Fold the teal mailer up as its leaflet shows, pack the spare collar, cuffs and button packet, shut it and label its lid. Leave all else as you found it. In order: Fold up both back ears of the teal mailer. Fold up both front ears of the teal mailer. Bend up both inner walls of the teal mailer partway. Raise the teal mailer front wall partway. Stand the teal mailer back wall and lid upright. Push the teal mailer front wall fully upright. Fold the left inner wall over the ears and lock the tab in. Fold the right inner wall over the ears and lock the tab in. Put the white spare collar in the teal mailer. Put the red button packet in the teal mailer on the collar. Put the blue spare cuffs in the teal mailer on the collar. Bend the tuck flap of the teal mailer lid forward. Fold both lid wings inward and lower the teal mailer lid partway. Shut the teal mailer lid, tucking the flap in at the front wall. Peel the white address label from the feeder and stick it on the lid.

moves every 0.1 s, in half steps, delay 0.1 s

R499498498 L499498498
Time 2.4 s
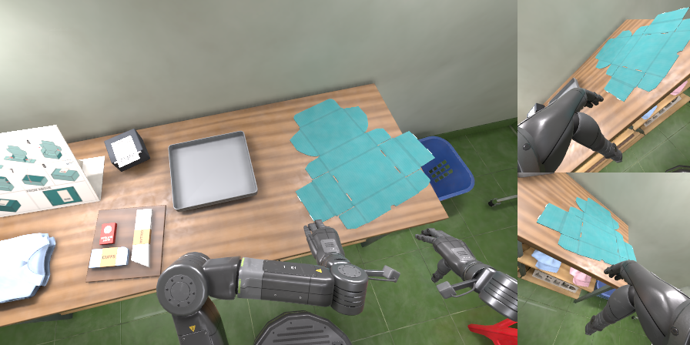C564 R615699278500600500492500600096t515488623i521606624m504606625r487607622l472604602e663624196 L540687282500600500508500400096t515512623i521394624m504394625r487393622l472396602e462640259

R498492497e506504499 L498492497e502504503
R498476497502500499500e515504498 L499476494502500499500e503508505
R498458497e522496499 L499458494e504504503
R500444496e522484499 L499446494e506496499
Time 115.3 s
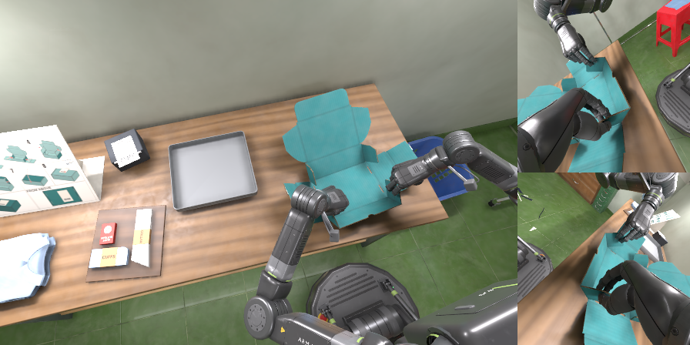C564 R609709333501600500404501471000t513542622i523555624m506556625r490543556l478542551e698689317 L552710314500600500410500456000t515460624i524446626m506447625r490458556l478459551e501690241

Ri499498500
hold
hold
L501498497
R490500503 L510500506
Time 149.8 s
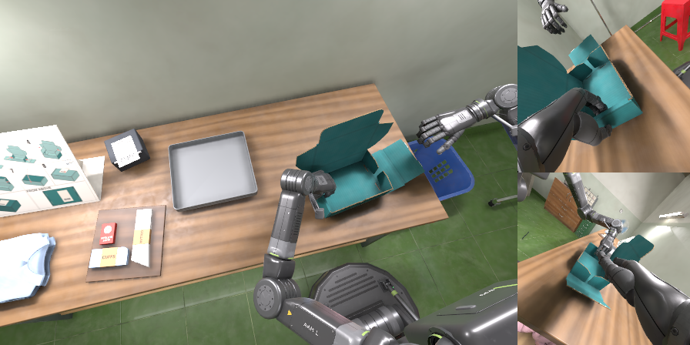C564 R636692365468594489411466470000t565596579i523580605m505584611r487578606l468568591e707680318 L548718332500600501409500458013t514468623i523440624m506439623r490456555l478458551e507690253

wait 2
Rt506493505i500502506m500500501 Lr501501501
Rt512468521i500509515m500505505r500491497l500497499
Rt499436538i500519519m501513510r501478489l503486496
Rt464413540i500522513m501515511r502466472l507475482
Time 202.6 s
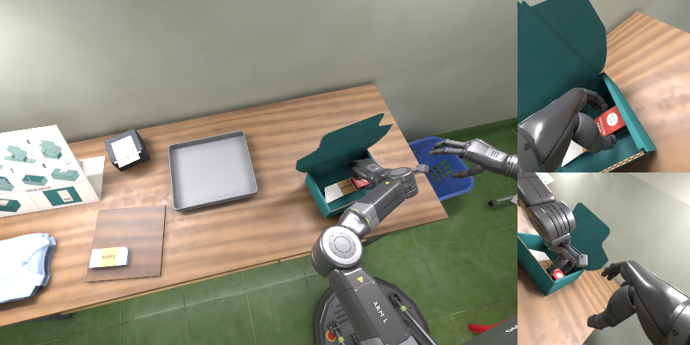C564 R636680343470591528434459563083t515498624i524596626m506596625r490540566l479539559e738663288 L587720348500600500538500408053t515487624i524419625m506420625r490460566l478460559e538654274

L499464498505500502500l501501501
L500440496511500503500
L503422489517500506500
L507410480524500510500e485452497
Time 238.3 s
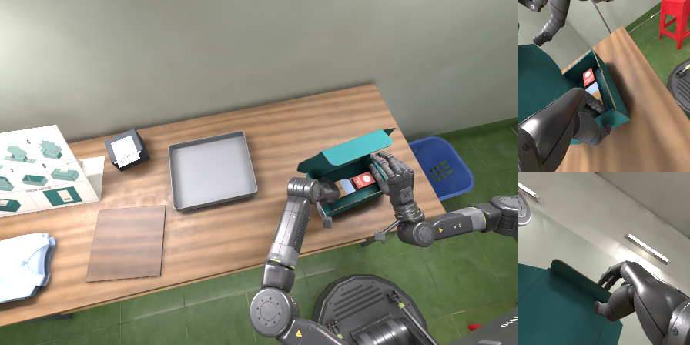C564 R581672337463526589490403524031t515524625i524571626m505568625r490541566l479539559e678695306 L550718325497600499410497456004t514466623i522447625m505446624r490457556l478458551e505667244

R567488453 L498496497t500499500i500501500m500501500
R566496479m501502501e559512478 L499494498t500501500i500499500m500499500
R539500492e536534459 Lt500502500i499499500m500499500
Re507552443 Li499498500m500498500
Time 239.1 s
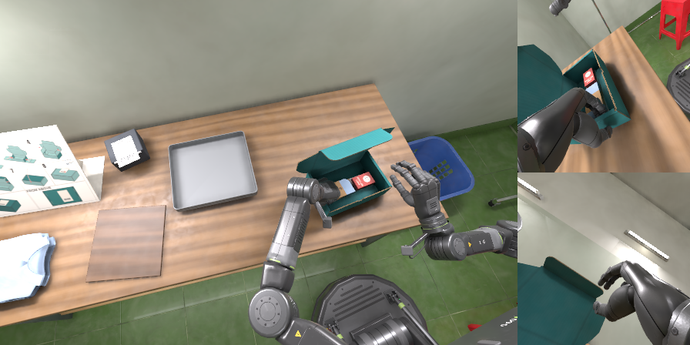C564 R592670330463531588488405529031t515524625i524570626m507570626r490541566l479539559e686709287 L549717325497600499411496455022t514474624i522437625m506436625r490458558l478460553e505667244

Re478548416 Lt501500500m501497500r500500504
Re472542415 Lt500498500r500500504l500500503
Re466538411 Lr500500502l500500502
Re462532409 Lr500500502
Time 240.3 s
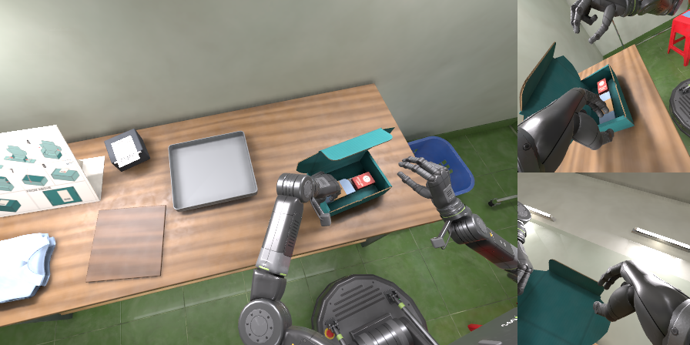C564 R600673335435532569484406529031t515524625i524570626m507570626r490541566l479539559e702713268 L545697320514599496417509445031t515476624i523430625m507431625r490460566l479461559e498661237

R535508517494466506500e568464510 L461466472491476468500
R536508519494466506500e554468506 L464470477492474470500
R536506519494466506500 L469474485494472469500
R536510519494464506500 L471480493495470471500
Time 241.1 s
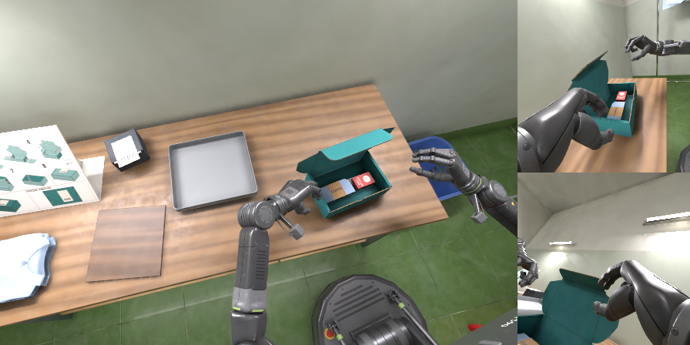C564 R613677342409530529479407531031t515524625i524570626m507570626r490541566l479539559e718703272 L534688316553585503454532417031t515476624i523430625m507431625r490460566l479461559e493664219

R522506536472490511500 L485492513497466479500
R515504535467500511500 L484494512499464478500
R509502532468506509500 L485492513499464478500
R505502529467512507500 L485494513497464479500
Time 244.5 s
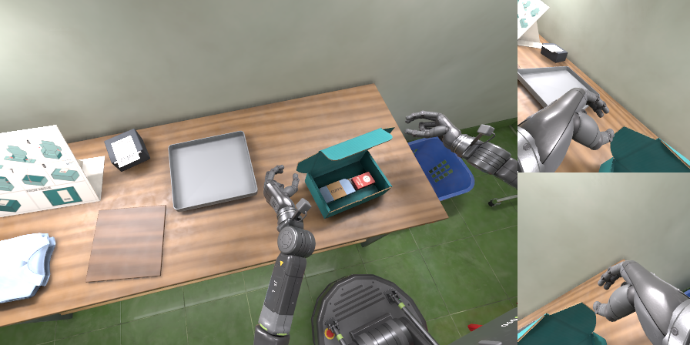C564 R618680377412538528530500595031t515524625i524570626m507570626r490541566l479539559e717683299 L517681336543538582589500454031t515476624i523430625m507431625r490460566l479461559e501684211

hold
hold
hold
R475504496t500502499i500497499m500498499 L517506518
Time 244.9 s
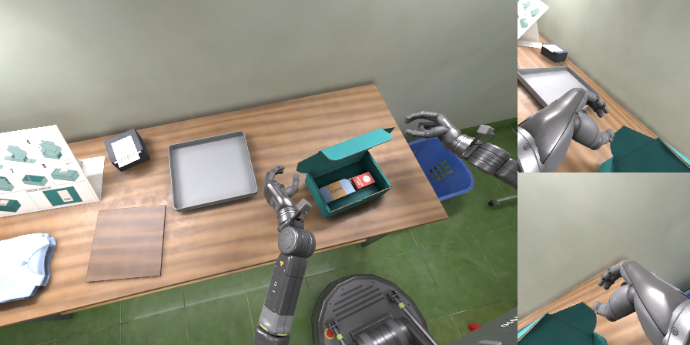C564 R618681377412538528530500595031t515524625i524570626m507570626r490541566l479539559e717683299 L517681336543538582589500454031t515476624i523430625m507431625r490460566l479461559e501684211

R450512494500502500500t500507499i499495499m500496499r500500499l500501499 L534512536500502500500t501495500i500502500m500502500r500500499
R439514489t500505500i500496500m500495500r500499500l500501500 L546512541t500498500r500500499
R447508488t500503500i500499500m500498500r500500499 L542506529t500496500i500504500m500504500r500500499e521516537
R454500484t500499500i500499500m500499500r500500501 L543502519t500499500i500501500m500501500r500500501
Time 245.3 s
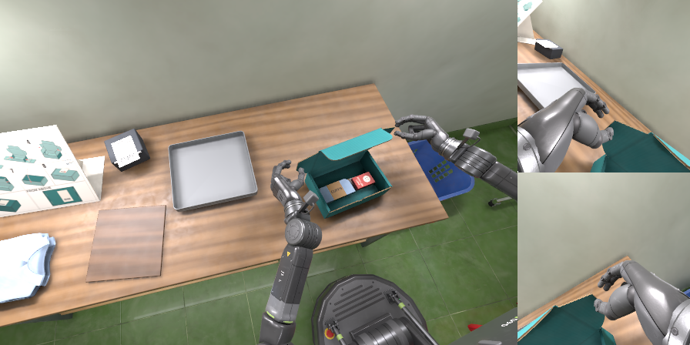C564 R607683376412538529531500595022t515529624i524565625m507566625r490540566l478539559e707689301 L525683343544538582588500453026t515473624i523432625m507433625r490460566l479461559e505688219

R461496483t500501500i500498500m500498500r499500500 L539498512t501493499i500503499m500503499r500500499l500500499
R474498487t501507498i500496499m500496498r500500498l501500499 L529496507t500501500i501500500m500499500r500500501l500500501
Rt500501500i500499500m500499500r500499500l501499500 Lt500497500i500502500m500502500r500500499l500501500
Ri500501500r500500501 Lt500502501i500500501m500501501r500500501l500500501
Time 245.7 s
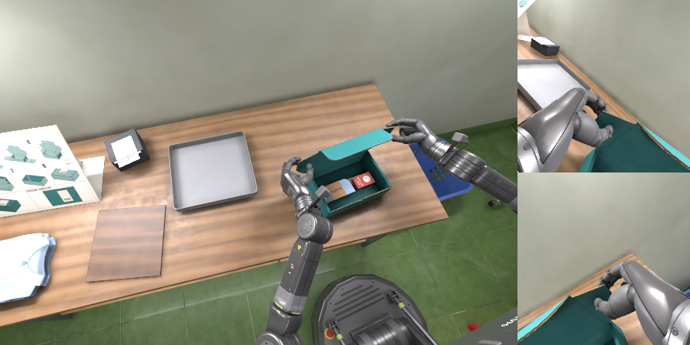C564 R602683374412538529531500595015t516532623i524563625m507563624r490540565l479539559e702691302 L530683345544538582588500453022t515471624i524434625m507434625r490460566l479461559e508690223

Rt499498501i500499500m500499501r500500501 Lt500499500m499500500
Rt500502501i500496501m500496501 Lt500494499i500503499m500503499r500500499l501500499
Ri500496500m500495500 Lt500496500i500505500m500504500r499500500l501500500
Rt500504500i500496500m500495500 Li500505500r499500500
Rt500505500i500494500m500494500 Lt500499501m500504501r500500501
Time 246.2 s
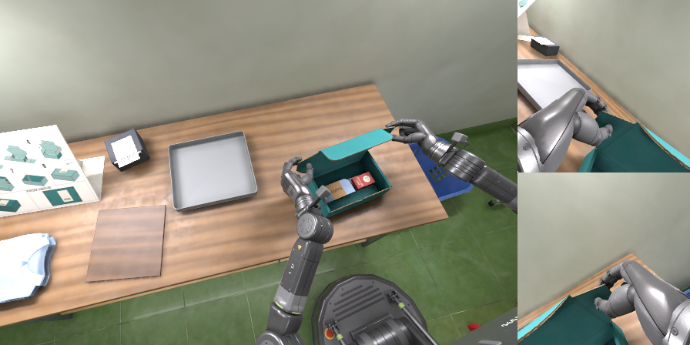C564 R602683374412538529531500595013t515532624i524560625m507560626r490540566l479539559e703691302 L530683345544538582588500453014t515467624i523438625m506437625r490460566l479461559e508690223

Rm500494500 Lt500497500i500505500m500505500
Rt500504500i500495500m500497500 Lt500496500i500505500m500505500
Rt500501500 Lt500496500i500505500m500506500
Rt500507498i499497499m499496498r500500499 Lt500501500i500506500m500500499
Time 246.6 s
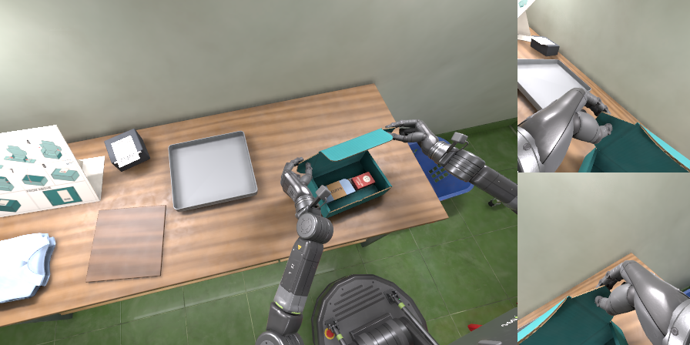C564 R602683374412538529531500595006t515535625i524555626m507556626r490540566l479539559e703691302 L530683345544538582588500453007t515465624i524443626m506442626r490460566l479461560e508690223

Rt501512496i499495498m499494497r500500497l500500498 Lt500499499i500501499m500502499
Rt502515494i498494497m499492496l501500497 Lt501493498i499503499m500503498r500500498l500500499
Rt502514495r500500497 Lt501486496i499504498m499506498r500500497l500500497
Rt502514495i499495498m500492496r500500497l501501497 Lt501485495i499505498m499507497
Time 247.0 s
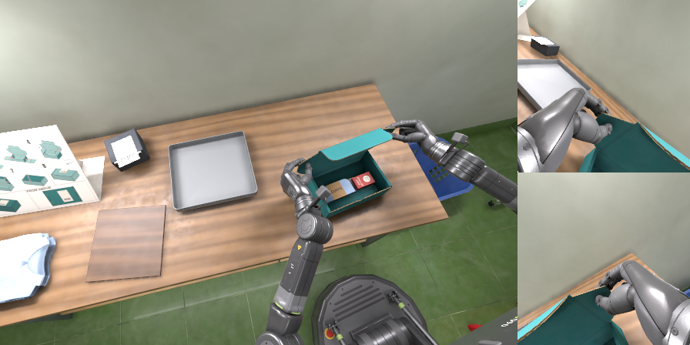C564 R602683373412538529531500595001t515537624i523552624m506555625r490540563l479539557e703691302 L530683345544538582588500453004t515464624i523445625m507443625r490460566l479461559e508690223

Ri500496499r500500497 Lr500500497
Rr500500497l500500498 Lm500507497r500500497l501499497
Rr500500497l500500498
Lr500500497
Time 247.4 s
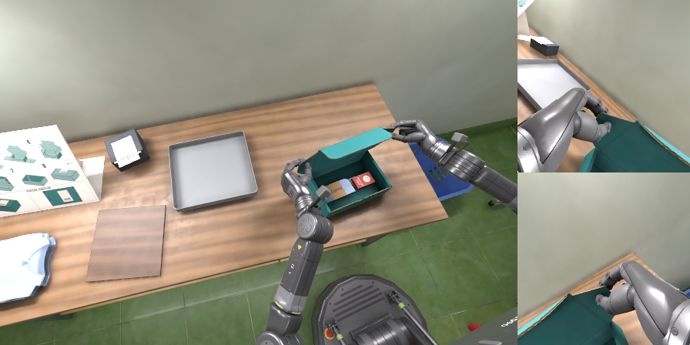C564 R602683374412538529531500595001t515537624i524552625m507555625r490540560l479539554e703691302 L530683345544538582588500453001t515462624i523447624m506444625r490460561l479460555e508690223

R501496497r500501498l500501498 Lm499507497r500500497l500500498
hold
R502496495500502500500 L502498495r500499497l500500498
R502498478500512500500r500501499l500501499e493512492 L513500481500490500500
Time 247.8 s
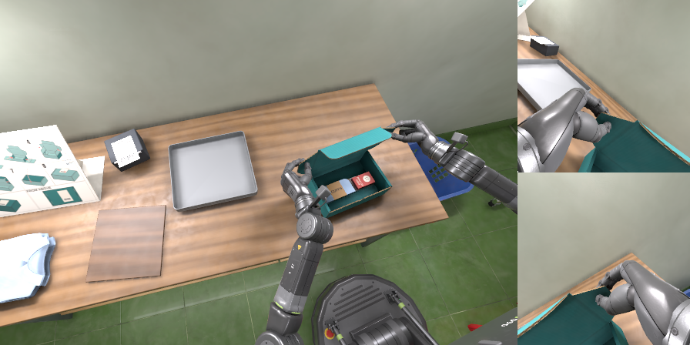C564 R602683373412538529531500595001t515537624i524552625m507555625r490540558l479540552e703691302 L530683345544538582588500453001t515462623i523447624m506444625r490460558l479460553e508690223

R501500458500522500500 L525500467500478500500
R495500446500528500500 L538500462500470500500m500508496r500499499l500499499
R485500444501532502500m498491496r499501499l500501499 L549500468502468499500
R471500449501532502500 L555500480502468499500t502492497m500510495r500499499
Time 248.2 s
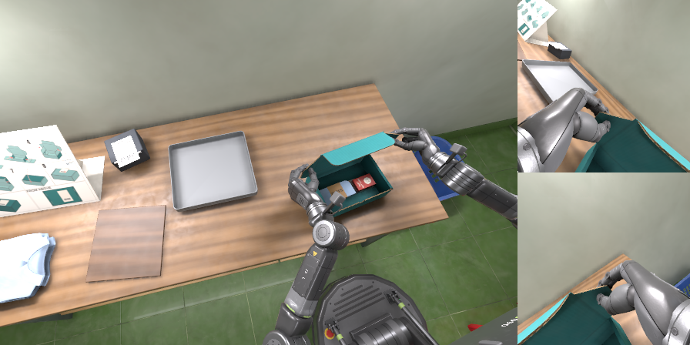C564 R602683366419538544548500588000t514541623i524553625m507556626r490541557l478541551e697698298 L535683339528538588595500469000t514458622i523446625m506443626r490459557l478459552e515698223

R460500454500532500500t503508498i498494498m498489495r499501499e409540489 L561500491502468499500t502494499i499506498m499511495r499499499l500499499e571540552
R457502460498530501500e407530493 L562502500500468500500e573530560
R457506465498528501500i498492496m500492496r500501499e413524492 L558504502499472498500t501493498i498508497m499507497r499499499
R474514462497518499500t501511496i498492497m500495498e446520485 L548512491497480499500
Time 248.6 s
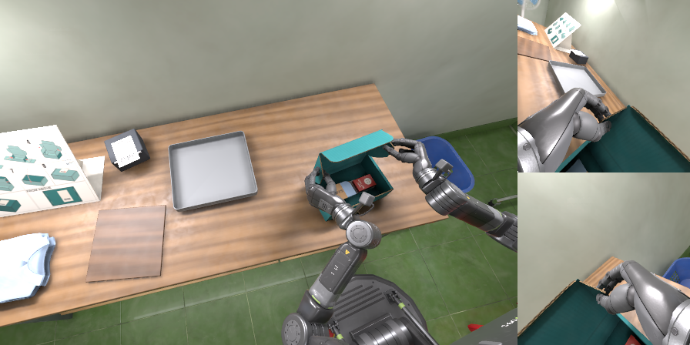C564 R596683359430537560565500576000t516539624i524554626m505553624r490542556l478542551e680704296 L544684337508537592600501491001t516461624i524444625m506446624r490458556l478458551e528704233

R490524458498508497500e479518480 L540522477497492499500t500489496i498507498m500505498r500499500
R500532456e506518474 L534532467
R502538460500498500500e518518471 L528538468499504498500
R504544466499496503500t500510496m500492496e524518470 L523542471502504499500t499491497m499509496
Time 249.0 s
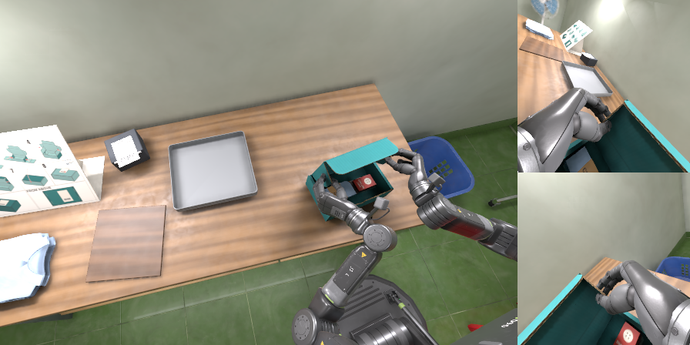C564 R597688351433537565569499572001t516540623i524557626m506555626r490543556l478542551e679708291 L549688331503538593600501496003t516460623i524441627m507443626r490457556l478458551e532708230

R504548470499496503500e528518468 L519546473502504499500
R504550475499496503500e529514470 L517548477501504497500
R506552478 L512550480501504497500t500492497i498512495
R509550483500498500500 L505548484
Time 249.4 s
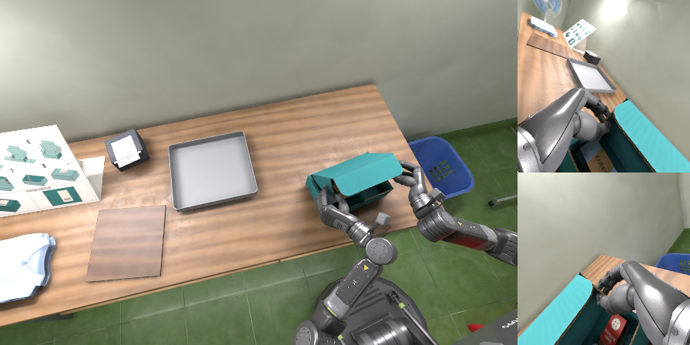C564 R600696346432535565569500572001t516539623i524556626m506555625r490543556l478542551e685711285 L551696326503535593600501497002t515460623i524442626m507444625r490457556l478458551e532711222

R513546490499500498500 L498546485499500498500
R507530496t500510497i498489496 L500530491
R503516501497500499500 Lt502490497i498508498m499506497
Rt500512496i498492497m500496498
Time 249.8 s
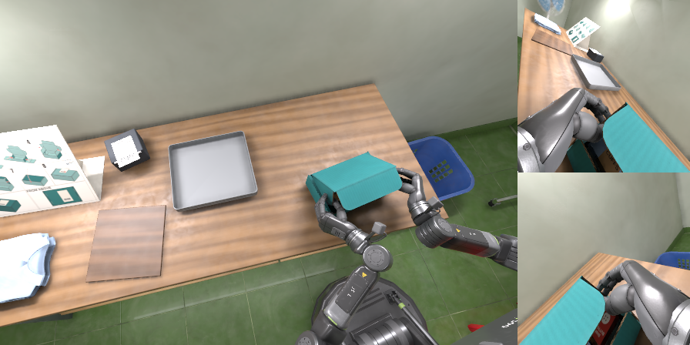C564 R602701344433535566570500571001t515537624i524554625m506552624r490543556l478542551e688712282 L550702323502535594600500497001t515462624i524445625m506447624r490457556l478458551e533712218

hold
hold
R501500502500500500500
hold
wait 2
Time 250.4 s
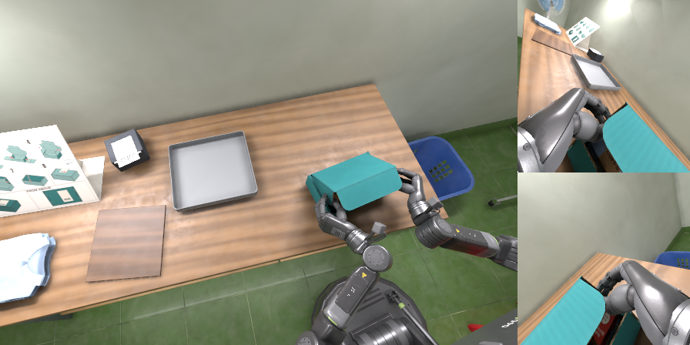C564 R602701344433535566570500571000t516537624i523553625m506552624r490543556l478542551e688712281 L550702323502535594600500497001t516462624i523446625m506447624r490457556l478458551e533712218

R500500500500500500500 Lt500488496m500503498
Rt499513496m500497499
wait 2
Rt500509497i499495498m499498499 Lt500490496i499506497
Rt500503499i500498499m500499499 Lt500491497i499506498m500502499
Rt500499500i500501500m500501500 Lt500492497i499505498
Rt500498500i500501500m500502500 Lt499493498
Rt500498500i499502500m500502500 Lm500501500
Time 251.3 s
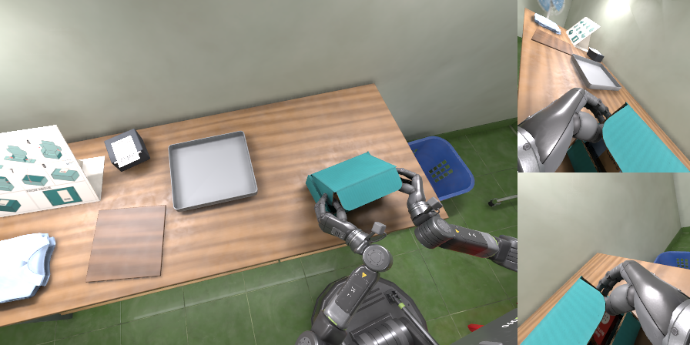C564 R602701344434535566571500571004t516535624i524555626m507554625r490543556l478542551e688712281 L550702323502535593600500497001t515462624i524445625m506447624r490457556l478458551e533712218

Rt500498500i500503500m500503500
Rt500494500i500508500m500508500r500499502l500499501 Lt499493498
Rt500492500i500510500m500511500r500499504l500498504
Rt500494500i500508500r500498507l501497504
Rm500505501l501499505 Lt499494498
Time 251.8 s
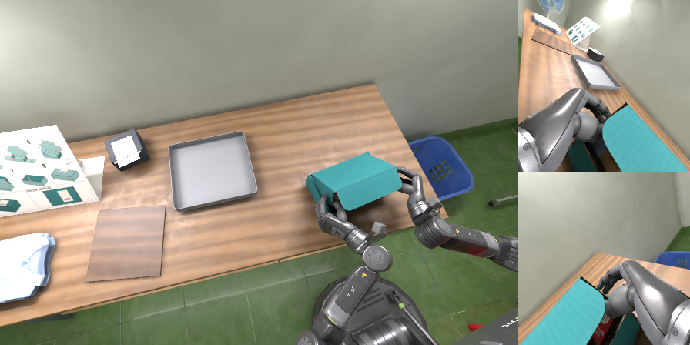C564 R602702344433535566570500571019t515529624i523564625m507563625r490541558l478540553e688712281 L550702323503535593600500497001t515462624i524445625m506446624r490457556l478458551e533712218

Rr500500503
Rr500500502l500500503
R501500497r500500502
R508502482499496498500r500500502l500500502
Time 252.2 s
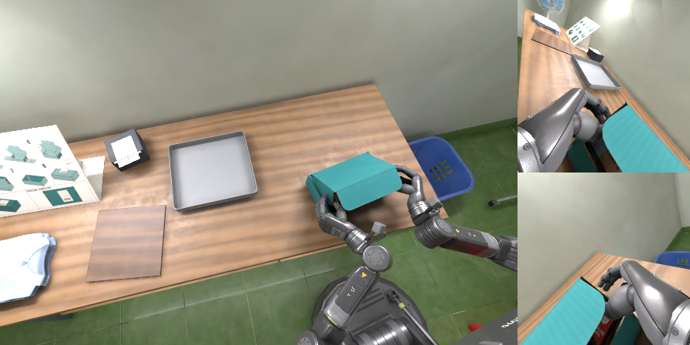C564 R602701344433535566570500571024t515527624i523566625m507566626r490541563l478539557e688712281 L550702323503535593600500497001t515462624i524445625m506447624r490457556l478458551e533712218

R515506466499492498500r500500502
R519506457500492500500l501500501
R521504456501494502500e536500478
R519500460501496502500e534498483
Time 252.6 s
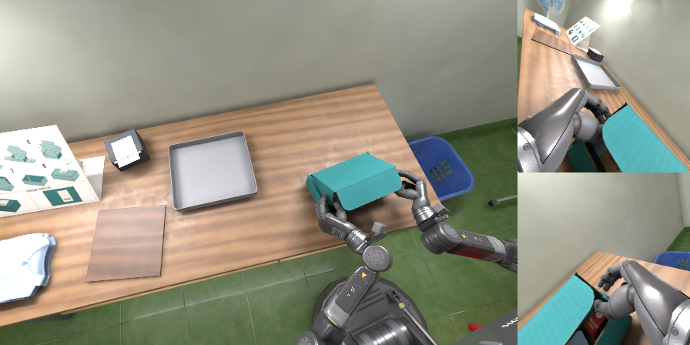C564 R605703338431535563567500574024t515527624i523566625m507566626r490541566l479539559e694713277 L550702323503535593600500497001t515462624i524445625m506447624r490457556l478458551e533712218

R519500464501494502500
R518498467501494502500
R524498473500494500500t500497500i500503500m500504500
R538494490496492497500i500504500
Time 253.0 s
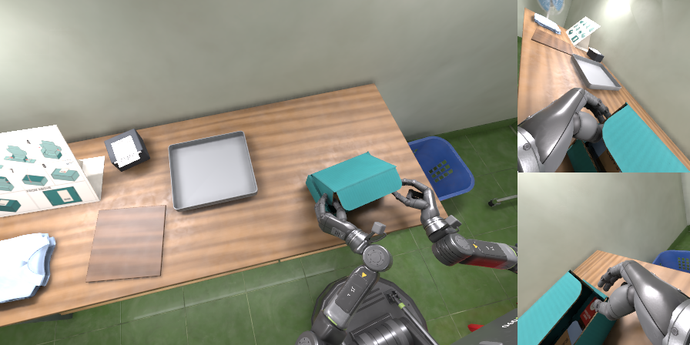C564 R609703330428534561565500576024t515527624i523566625m507566626r490541566l479539559e701712274 L550702323503535593600500497001t515462624i524445625m506447624r490457556l478458551e533712218

R552490507497486495500i500503500e580456512
R551482513505478493500t500493500i500507500m500507500e597436521
R538476511511470491500t500488500i500511500m500511500
R519474505518466492500t500484500i500516500m500516500
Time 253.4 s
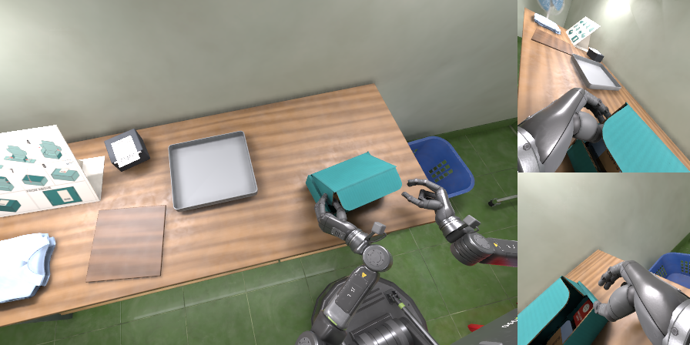C564 R617701331424536554558498582032t515524624i523571625m507571626r490541566l479539559e713704276 L550702323503535593600500497001t515462624i524445625m506447624r490457556l478458551e533712218

R505474502520464491500t500483500i500516500m500516500
R497474499523464492500
R496472500523464492500
R496474500523464492500
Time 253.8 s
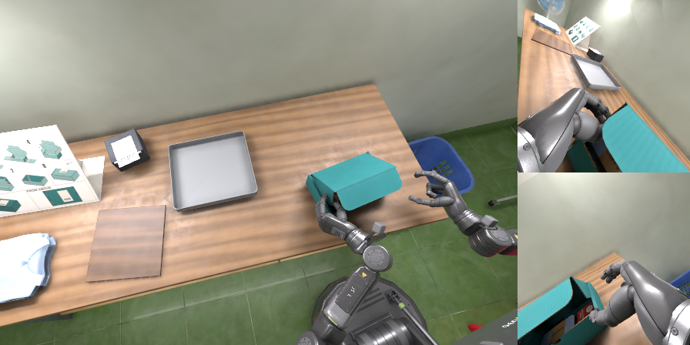C564 R619695330414534538533481593071t515504624i523590626m507590626r490541566l479539559e730688280 L550702323503536593600500497001t515462624i524445625m506447624r490457556l478458551e533712218

R496474500521466493500e537438516 Lm501500500
R496472500523466492500
R496474500522466490500
R494472501522464490500
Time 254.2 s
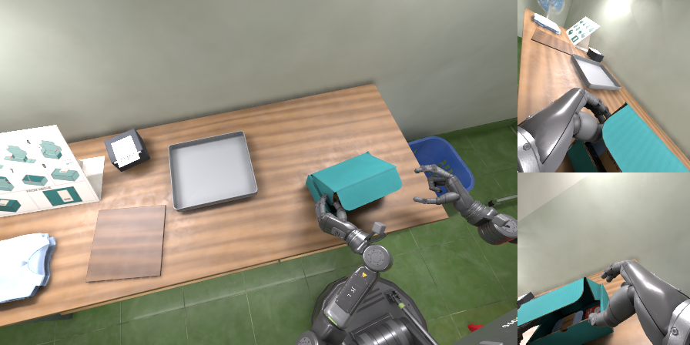C564 R618690330409535522509466593073t515502624i523590626m507591626r490541566l479539559e736676283 L550702323503536593600500497001t515462624i524445625m507446624r490457556l478458551e533712218

R493472499523464492500e515472498
R494472501521464493500e510492490
R493474499523464492500e504506486
R491472500522464490500e497512495
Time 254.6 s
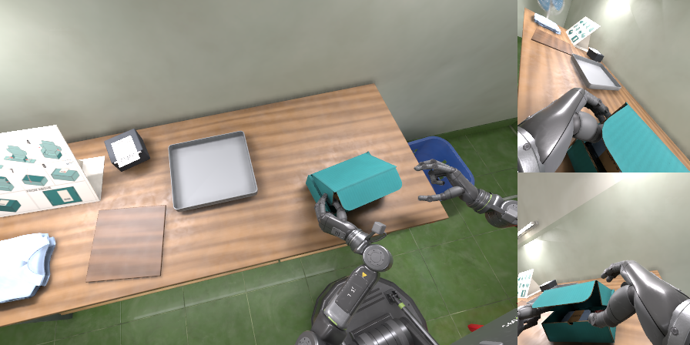C564 R617685329408539504484452586073t515502624i523590626m507591626r490541566l479539559e738673282 L550702323503536593600500497001t515462624i524445625m507446624r490457556l478458551e533712218

R488472500522466490500
R486470499521468488500
R481470499522470485500
R478476498516478484500
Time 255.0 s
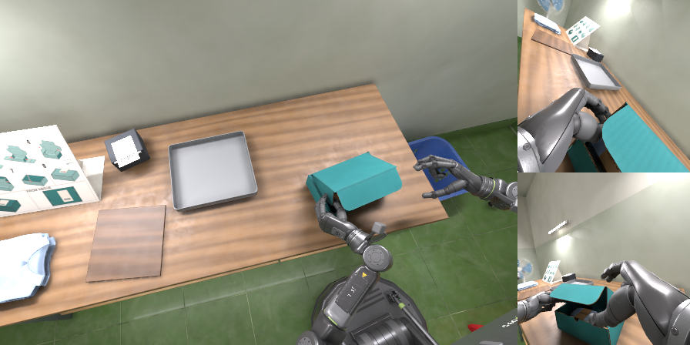C564 R615680329412546490462442572073t515502624i523590626m507591626r490541566l479539559e737670286 L550702323503536593600500497001t515462624i524445625m507446624r490457556l478458551e533712218

R478482498512486484500
R480486497508494486500
R481486499507494487500
R480488497508494489500
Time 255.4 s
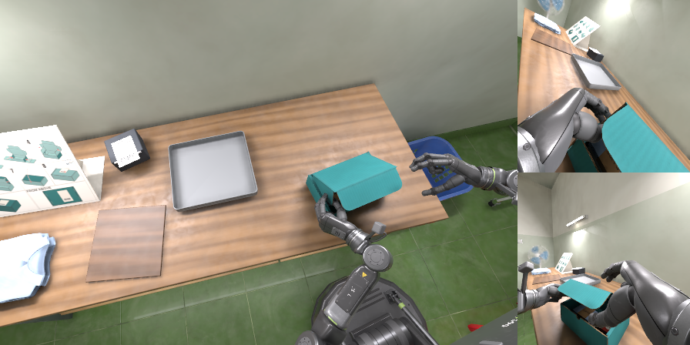C564 R611677328418555486449441563073t515502624i523590626m507591626r490541566l479539559e735659294 L550702323503536593600500497001t515462624i524445625m507446624r490457556l478458551e533712218

R480490497506498490500
R482494496504502491500
R488494500501504490500
R488496500500504491500e482438524
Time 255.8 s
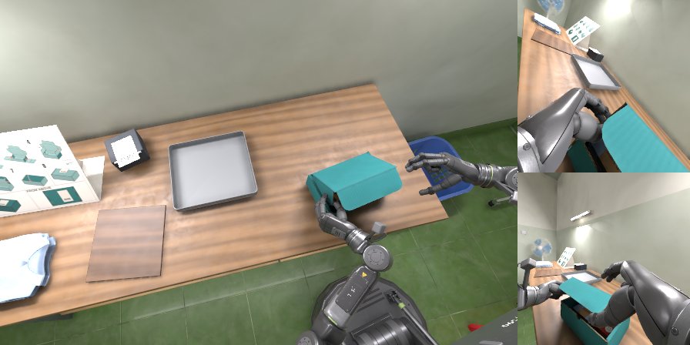C564 R608676328422561487445442560073t515502624i523590626m507591626r490541566l479539559e733650299 L550702323503536593600500497001t515462624i524445625m507446624r490457556l478458551e533712218

R487496498501504493500e481440522
R486498499502504492500e478446522
R487498501501504490500e479452519
R487496501501504490500
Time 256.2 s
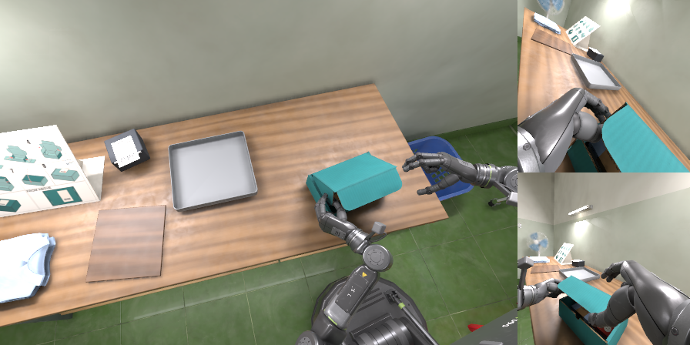C564 R606675328425565490444445562073t515502624i523590626m507591626r490541566l479539559e729637304 L550702323503536593600500497001t515462624i524445625m507446624r490457556l478458551e533712218

R484496500503504489500
R469494497503510480500e448420529
R451492495504516470500e408386540 Lt501494498i498506498m499500500
R441494497506520462500e384368538
